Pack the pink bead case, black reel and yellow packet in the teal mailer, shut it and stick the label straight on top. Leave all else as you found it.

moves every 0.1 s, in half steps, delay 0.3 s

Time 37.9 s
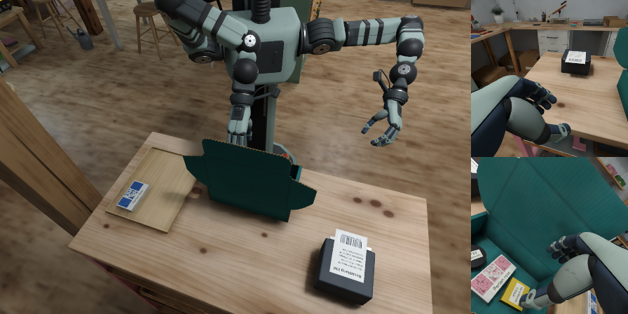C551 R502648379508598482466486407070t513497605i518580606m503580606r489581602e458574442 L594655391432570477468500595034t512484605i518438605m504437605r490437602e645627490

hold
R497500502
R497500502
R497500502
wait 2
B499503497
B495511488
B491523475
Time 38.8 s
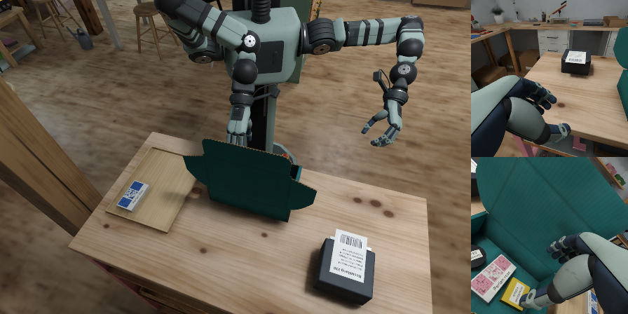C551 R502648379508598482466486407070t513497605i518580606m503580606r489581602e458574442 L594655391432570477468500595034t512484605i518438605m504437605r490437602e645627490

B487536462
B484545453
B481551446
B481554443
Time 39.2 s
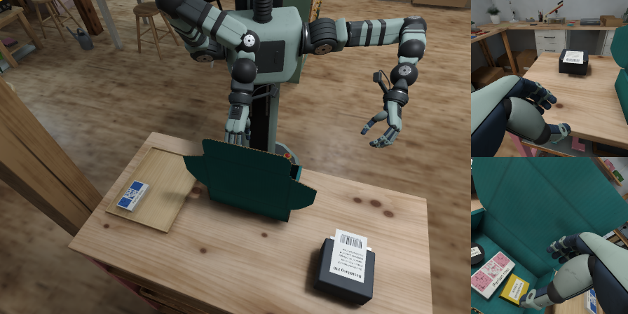C551 R500648383508598482461486409070t513497605i518580606m503580606r489581602e463574451 L593655390431570481473500596034t512484605i518438605m504437605r490437602e653627485

B481554442
B482551445
B484544453
R495500503 B487535462
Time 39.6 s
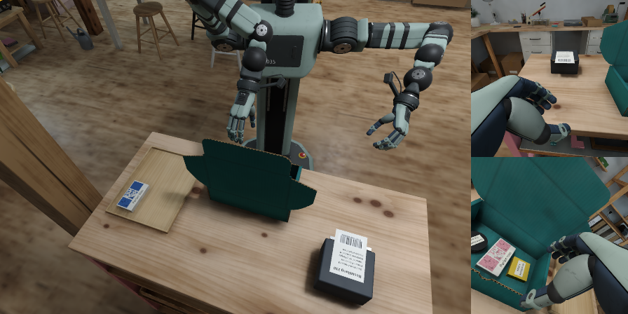C551 R504648397504598480446486417070t513497605i518580606m503580606r489581602e477574470 L597655388429570493490500599034t512484605i518438605m504437605r490437602e670627471

B491525473
B495513486
hold
hold
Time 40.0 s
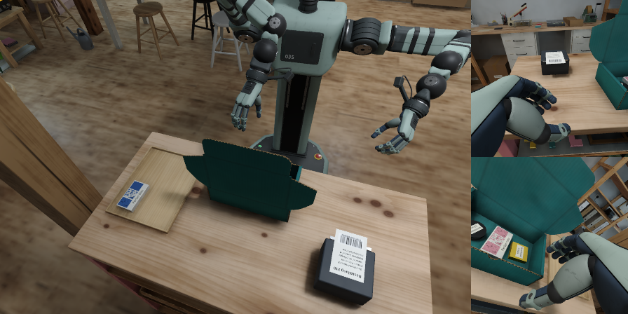C551 R507648407501598480435486425070t513497605i518580606m503580606r489581602e488574482 L598655385428570503503500600034t512484605i518438605m504437605r490437602e680626459

hold
hold
hold
hold
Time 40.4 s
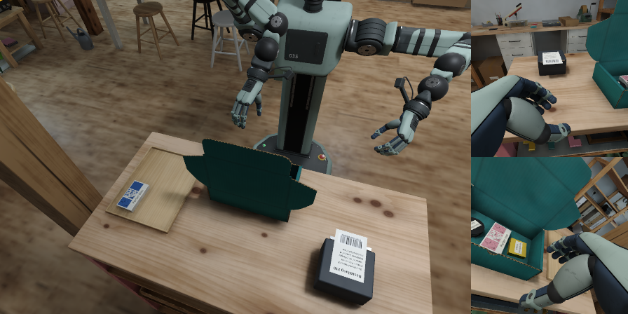C551 R506648407502598480434486426070t513497605i518580606m503580606r489581602e489574482 L597655385429570504505500600034t512484605i518438605m504437605r490437602e681627458

hold
hold
R496482484494494501500t500501500i500499500m500499500r500497500 L472500504496504498500t500499500i500501500r500501500
R495460464488486500500t500504500i500495500m500495500r500494500 L446504503491508496500m500501500
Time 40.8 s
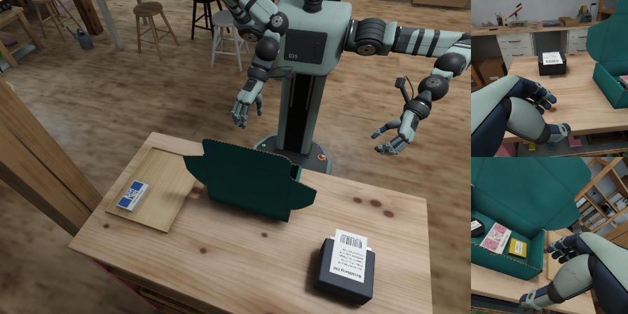C551 R507648408501598480434486426070t513497605i518580606m503580606r489581602e489574482 L598655385428570503505500600034t512484605i518438605m504437605r490437602e681627458

R491444445484478500500t500508500i500492500m500492500r500491500 L422506501488512495500
R487434434480474502500t500510500i500490500m500490500r500490500 L406506501485514495500
R487430429478472501500t500510500i500490500m500489500r500489500 L398508503484516496500
R490428430476472502500t500510500i500489500m500489500r500495500 L399508505484516496500
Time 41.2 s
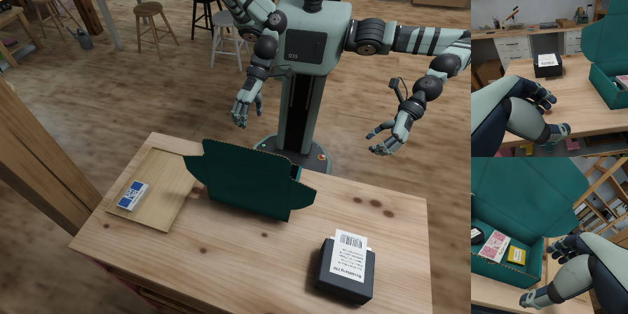C551 R507642402502597475440481422064t513500605i518577606m503577606r489577602e486574484 L590656385430571503509504600033t512483605i518438605m504438605r490438602e677619453

R490428430476472502500t500509500i500496500m500495500r500495500 L399508505484516496500
R490428430478474501500t500503500i500496500m500496500r500496500 L400508502485516495500
R487428429478474501500t500503500r500496500 L398508503484516493500
R489432428478474501500t500502499i500496499m500497499 L400508502483516494500e414486446
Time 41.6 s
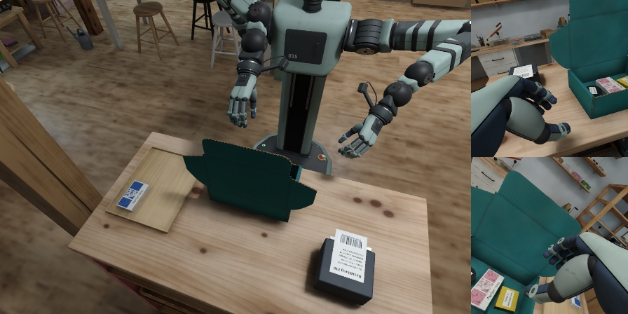C551 R504627385507592461457467416039t513512605i518564606m503564606r489566602e481576485 L568658385434575503521515597032t512483605i518438605m504438605r490438602e663606440

R486448420482478501500t500509498i499494499m500497499 L402510501484516496500
R488468415487484501500t500501500i499500500m500500499 L406516501486514496500
R491486429i500502500m500501500 L424524495489510497500
R496498454497498499500 L448530490
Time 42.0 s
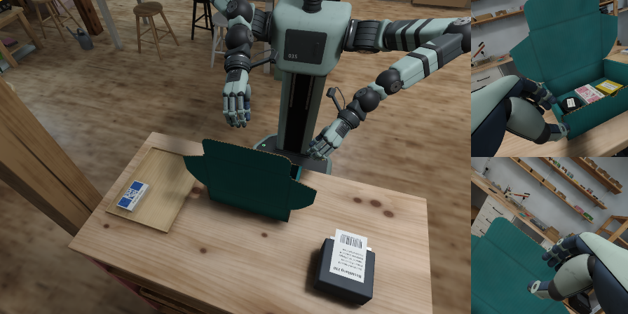C551 R501611368515585449474453415032t513516604i518561605m503561605r489562602e480581479 L545660386437578502534525591032t512483605i518438605m504438605r490438602e644602428

R501498481 L474518494497502499500
R502496499 L494504501
hold
hold
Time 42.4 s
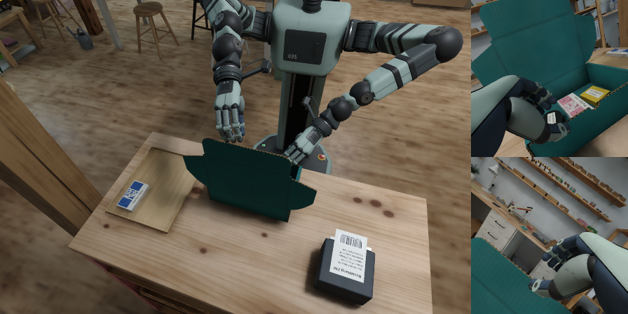C551 R500609353517583447480450416031t513517605i518562605m503561605r489562602e485586471 L530666384439579501540529587032t512483605i518438605m504438605r490438602e631604423

hold
hold
R500500500
R501500502
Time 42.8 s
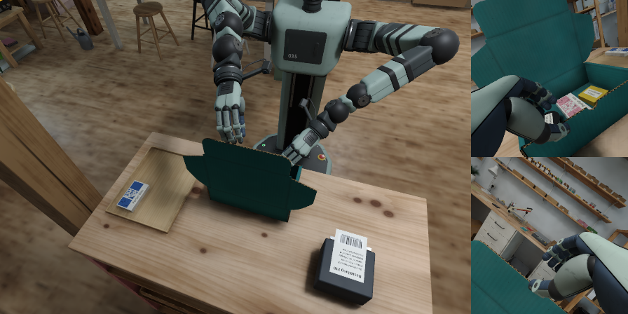C551 R500609354517582446479450416032t513517605i518562605m503561605r489562602e485586471 L530666384439580501541530586032t512483605i518438605m504438605r490438602e631604423

hold
hold
hold
R502520499t500504499i500498500m500497500r500497500 L492512502t500496500i500504500m500503500r500504500
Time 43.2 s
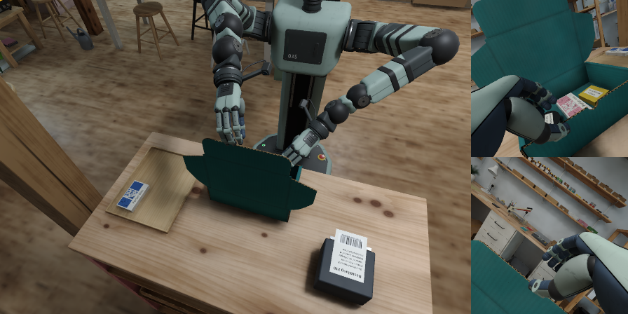C551 R500609353517583446479450416032t513517605i518562605m503561605r489562602e485586470 L530666384439580501541530586032t512483605i518438605m504438605r490438602e631604423

R501542495t500506499i500496500m500495500r500495500 L484526504t500495500i500505500m500505500r500505500
R500548496t500505500 L482534505t500495500i500505500m500505500r500505500
R500538500501500502500i500496500m500495500r500495500 L487534505t500495500i500505500m500505500r500505500
R500520504t500503500i500496500m500495500r500495500 L491528505t500496500i500505500m500505500r500505500
Rt500504500m500495500r500495500 L494522506t500496500i500506500m500505500r500505500
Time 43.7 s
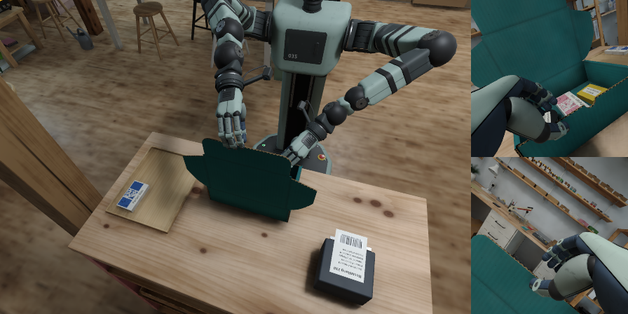C551 R500615352517583446479450416025t513521604i518559605m503558605r489559602e484589469 L528670384439580501541530586025t513480605i518442605m504442605r490442602e627606421

Ri500496500m500495500r500495500 Lt500496500i500506500m500505500r500505500
Rt500503500i500496500m500495500r500495500 L499502503t500495500i500506500m500505500r500505500
Rt500504500i500496500m500495500r500495500 Lt500495500i500506500m500505500r500505500
Rt500504500i500496500m500495500r500495500 Lt500495500i500506500m500505500r500505500
